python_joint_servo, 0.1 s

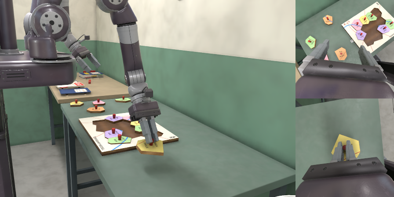R joints 4 14 89 67 98 -35 161, 333 -334 97, 3 -57 -82, -100 -6 1, 13. L joints 58 25 21 131 83 43 -7, 319 319 252, 55 -40 -73, -69 -71 -13, 94. Torso joints 833. Base. Camera -36 -1005 431, 45 86 -25, 89 -46 2
right.servo_j([0.075, 0.237, 1.554, 1.171, 1.711, -0.602, 2.806])
right.gripper.move(0.013)
left.servo_j([1.018, 0.443, 0.361, 2.283, 1.443, 0.756, -0.115])
left.gripper.move(0.094)
torso.move(0.833)
base.move(0.000, 0.000, 0.000)

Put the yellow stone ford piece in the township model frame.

right.servo_j([0.068, 0.127, 1.592, 1.241, 1.583, -0.477, 2.743])
right.gripper.move(0.000)
left.servo_j([1.019, 0.443, 0.361, 2.284, 1.443, 0.756, -0.116])
